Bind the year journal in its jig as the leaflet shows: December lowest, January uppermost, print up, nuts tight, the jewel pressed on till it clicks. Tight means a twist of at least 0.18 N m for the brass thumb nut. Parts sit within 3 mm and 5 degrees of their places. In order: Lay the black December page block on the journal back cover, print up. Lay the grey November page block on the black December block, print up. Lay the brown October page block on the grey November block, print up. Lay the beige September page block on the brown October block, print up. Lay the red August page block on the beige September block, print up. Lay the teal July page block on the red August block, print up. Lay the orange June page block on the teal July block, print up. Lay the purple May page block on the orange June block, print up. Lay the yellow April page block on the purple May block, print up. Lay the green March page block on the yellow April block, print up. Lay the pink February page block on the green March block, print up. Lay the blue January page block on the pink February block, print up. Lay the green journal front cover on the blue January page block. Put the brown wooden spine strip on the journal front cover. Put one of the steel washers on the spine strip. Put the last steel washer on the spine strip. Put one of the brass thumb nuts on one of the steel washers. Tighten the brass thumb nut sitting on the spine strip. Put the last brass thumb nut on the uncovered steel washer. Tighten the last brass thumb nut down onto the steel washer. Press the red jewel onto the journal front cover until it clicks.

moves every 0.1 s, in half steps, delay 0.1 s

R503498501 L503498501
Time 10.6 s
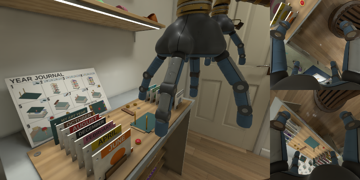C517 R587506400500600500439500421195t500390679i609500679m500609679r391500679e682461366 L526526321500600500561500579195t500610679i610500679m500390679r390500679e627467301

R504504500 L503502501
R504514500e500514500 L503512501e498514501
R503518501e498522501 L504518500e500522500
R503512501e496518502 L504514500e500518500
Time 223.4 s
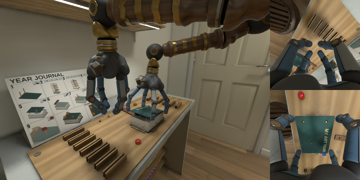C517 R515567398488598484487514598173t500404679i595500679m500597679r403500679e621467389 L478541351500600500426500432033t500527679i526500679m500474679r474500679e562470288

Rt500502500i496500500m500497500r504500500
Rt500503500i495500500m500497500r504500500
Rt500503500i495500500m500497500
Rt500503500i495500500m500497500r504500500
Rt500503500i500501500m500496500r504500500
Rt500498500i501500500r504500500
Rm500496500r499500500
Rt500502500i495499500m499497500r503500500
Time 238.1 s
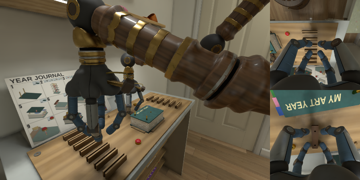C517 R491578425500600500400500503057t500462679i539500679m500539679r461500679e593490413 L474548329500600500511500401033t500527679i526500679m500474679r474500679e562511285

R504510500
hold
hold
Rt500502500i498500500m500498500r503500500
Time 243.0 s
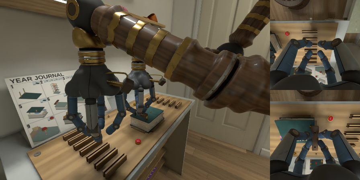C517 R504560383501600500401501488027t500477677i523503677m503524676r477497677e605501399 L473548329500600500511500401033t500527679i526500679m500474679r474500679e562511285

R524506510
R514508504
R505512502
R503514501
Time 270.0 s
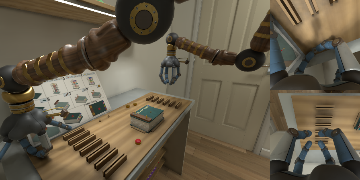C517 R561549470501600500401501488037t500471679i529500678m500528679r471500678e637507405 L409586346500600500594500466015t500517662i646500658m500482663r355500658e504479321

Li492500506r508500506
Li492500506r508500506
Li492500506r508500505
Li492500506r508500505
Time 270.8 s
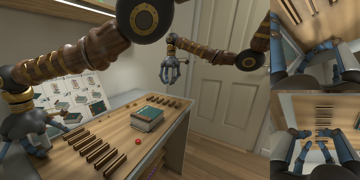C517 R561549470501600500401501488037t500471679i529500678m500528679r471500678e637507405 L409585346500600501594500466015t500517662i634500668m500482662r374500671e504479321

L504466498r504500502
L504456498
L504440500
L503420501e511498521
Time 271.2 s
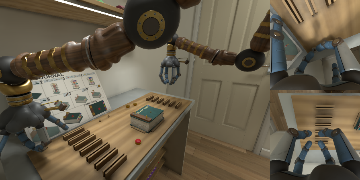C517 R560549470501600500401501488037t500471679i529500678m500528679r471500678e637507405 L409578346500600500594500466015t500517662i629500671m500482662r379500674e508482322

L516414505499508498500
R502498499 L541418512499520498500
L566442521499532498500
L584470530499544498500
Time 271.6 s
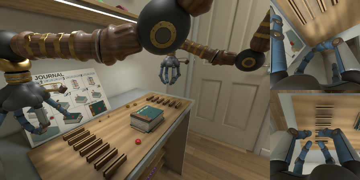C517 R560549470501600500401501488037t500471679i529500678m500528679r471500678e637507406 L413561348499600500591501459015t500517662i629500671m500483662r379500674e516485326

L594492531499550498500
L597500532499550498500
L598502534499550498500
L598502534501550497500
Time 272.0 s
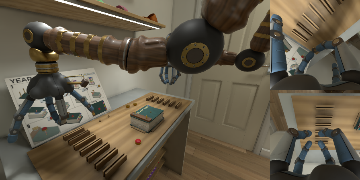C517 R561549470501600500401501488037t500471679i529500678m500528679r471500678e637507406 L432557354499600500572501430015t500517662i629500671m500483662r379500674e532496322

L598502534500550496500
L598500534500552496500
L598502531501552497500
L597502532501550497500
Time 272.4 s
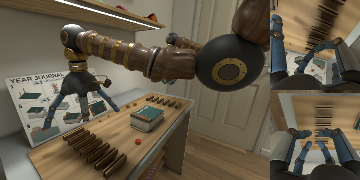C517 R561549470501600500401501488037t500471679i529500678m500528679r471500678e637507406 L453557362499600500540500408015t500517662i629500671m500483662r379500674e545503314

L598504534501550497500
L598508534499550498500
L597510532499550498500
L597512532501550497500
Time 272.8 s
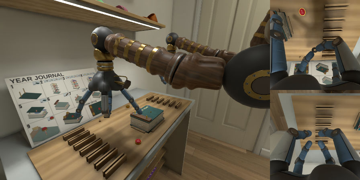C517 R561549470501600500401501488037t500471679i529500678m500528679r471500678e637507406 L474558370499600499503499400015t500517662i629500671m500483662r379500674e555508306

L597514532501550497500
L594516531501550497500
L591516531501548497500
L586514529501544497500
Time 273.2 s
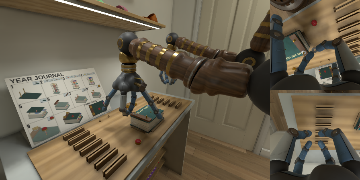C517 R561549470501600500401501488037t500471679i529500678m500528679r471500678e637507406 L492560376499600499470499405015t500517662i629500671m500483662r379500674e561510299

L571510523501538497500
L551506516502526499500
L530504509500514500500
L514502501499508498500
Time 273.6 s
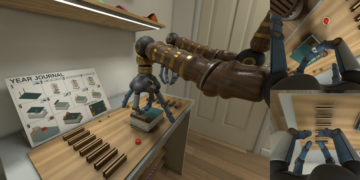C517 R561549470501600500401501488037t500471679i529500678m500528679r471500678e637507406 L510563383500600500441500419015t500517662i629500671m500483662r379500674e565511295

L504500500
hold
hold
Lm498505498
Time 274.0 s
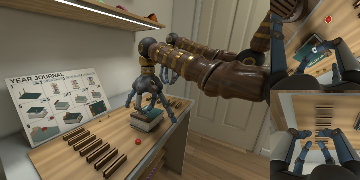C517 R561549470501600500401501488037t500471679i529500678m500528679r471500678e637507406 L512564384500600499438500422015t500517662i629500671m500483662r379500674e565511296

hold
hold
hold
L499500494m501505496
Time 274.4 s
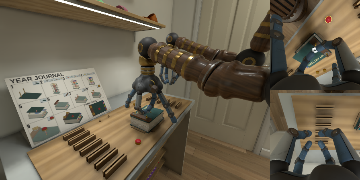C517 R561549470501600500401501488037t500471679i529500678m500528679r471500678e637507406 L512564384500600499438500422015t500517662i629500671m499483663r379500674e565511296

hold
hold
L499498498
hold
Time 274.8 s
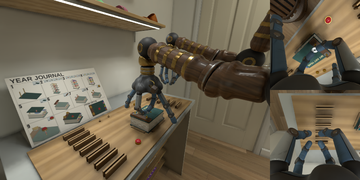C517 R561549470501600500401501488037t500471679i529500678m500528679r471500678e637507406 L512564383500600499438500422015t500517663i629500671m500483663r379500674e565511295

L500500496
L501504488
L500508482
L499510485
